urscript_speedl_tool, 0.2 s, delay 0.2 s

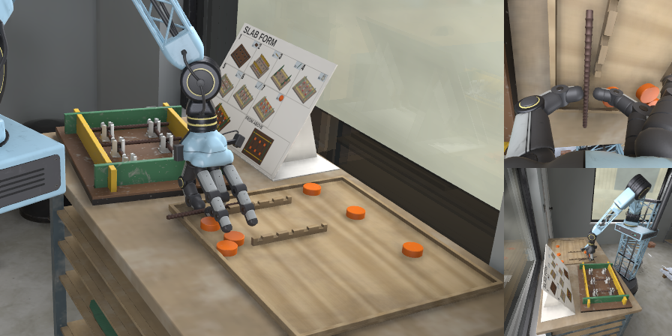R -50 742 1517, 7 99 -12, 58 -14 -81, 15, tips 0 -20 158, 30 124 157, 0 18 160, -30 125 157. Camera 1556, 2 39 92, 100 -6 0

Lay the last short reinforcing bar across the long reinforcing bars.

speedl(in_tool([0.000, 0.000, 0.000, 0.00, 0.00, 0.00]), a=5)
rq_move(247)
set_thumb([0.000, 0.009, 0.000])
set_index([0.000, 0.000, 0.000])
set_middle([0.000, -0.010, 0.000])
set_ring([0.000, 0.000, 0.000])
